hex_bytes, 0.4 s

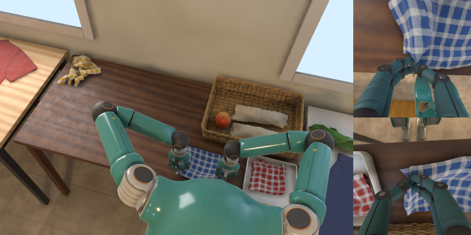R 232 1248 573, 0 100 -1, -96 0 27, 0, tips 0 -8 145, 12 5 146, -12 4 146. L 28 1237 608, 0 100 -1, 96 0 -29, 0, tips 0 8 146, 12 -5 147, -12 -5 147. Base. Camera 2050, 1 81 58, 100 -2 0

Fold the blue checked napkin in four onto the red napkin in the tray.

7E57FA7AF800800800FFF8008008008008008008008008008268007AD800800800FFF800800800800800800800800800800800800
